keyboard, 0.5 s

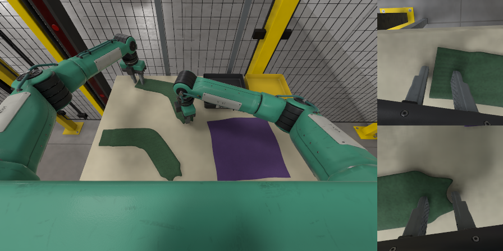R -12 603 409, 0 100 1, 33 1 -94, 33. L -267 604 647, 2 100 -1, 97 -2 -22, 33. Base. Head 0 58. Camera 1438, 0 85 52, 100 0 0

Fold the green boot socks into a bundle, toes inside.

R> f4 s1
